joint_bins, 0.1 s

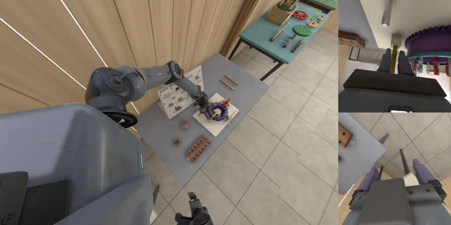R joints -29 7 -12 132 1 -103 13, 254 -197 220, 0 0 -100, 0 -100 0, 94. L joints 49 41 -104 49 -1 30 58, 555 307 74, 40 -60 -70, 83 56 0, 22. Torso joints 666. Base. Head 80 68. Camera 170 56 954, 6 37 -93, 98 -17 0

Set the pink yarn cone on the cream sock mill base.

128 128 128 128 128 128 128 255 128 128 128 128 128 128 128 59 128 128 128 128 128 128
